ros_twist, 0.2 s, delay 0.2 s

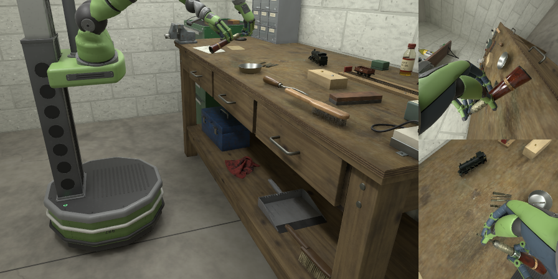R 768 -114 1044, 13 62 -77, 37 -75 -54, 1, tips 15 34 146, 23 50 144, 7 51 144. L 674 -128 1006, 58 -17 -80, -10 96 -27, 23, tips 16 -23 147, 23 -62 144, 6 -61 144. Camera 90 -1688 1230, 27 87 -41, 95 -30 -1

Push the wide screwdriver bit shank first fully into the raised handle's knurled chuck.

right_twist: {linear: {x: 0.000, y: 0.000, z: 0.000}, angular: {x: 0.00, y: 0.00, z: 0.00}}
right_gripper: {position: 0.007}
right_thumb: {thumb_x: 0.001, thumb_y: -0.008, thumb_z: 0.000}
right_index: {index_x: 0.000, index_y: 0.013, index_z: 0.000}
right_middle: {middle_x: 0.000, middle_y: 0.013, middle_z: -0.001}
left_twist: {linear: {x: 0.000, y: 0.000, z: 0.000}, angular: {x: 0.00, y: 0.00, z: 0.00}}
left_gripper: {position: 0.008}
left_thumb: {thumb_x: 0.000, thumb_y: 0.000, thumb_z: 0.000}
left_index: {index_x: 0.000, index_y: 0.000, index_z: 0.000}
left_middle: {middle_x: 0.000, middle_y: 0.000, middle_z: 0.000}
